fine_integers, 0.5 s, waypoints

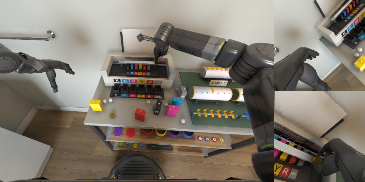R 637 -115 164, 1 0 -100, 98 -20 1, 11, tips 12 28 124, 16 64 125, 7 44 67, -10 40 60, -21 40 54. L 439 342 193, 0 0 -100, -97 25 0, 96, tips 15 12 123, 21 -106 124, 4 -106 125, -13 -107 122, -28 -104 102. Base. Head 0 50. Camera 81 2 564, 62 0 -78, 0 -100 0
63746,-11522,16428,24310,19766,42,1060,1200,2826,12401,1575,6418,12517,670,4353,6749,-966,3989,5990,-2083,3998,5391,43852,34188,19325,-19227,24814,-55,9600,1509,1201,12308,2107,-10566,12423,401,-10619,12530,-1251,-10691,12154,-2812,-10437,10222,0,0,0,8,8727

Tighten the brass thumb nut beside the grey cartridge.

63707,-11570,16395,24533,19514,16,0,1969,4761,11886,1841,4635,11865,672,4354,6307,-966,4089,5690,-2116,4090,5170,43805,34134,19341,-19232,24820,-42,9600,1509,1201,12308,2107,-10566,12423,401,-10619,12530,-1251,-10691,12154,-2811,-10437,10222,2,4,-6,8,8725
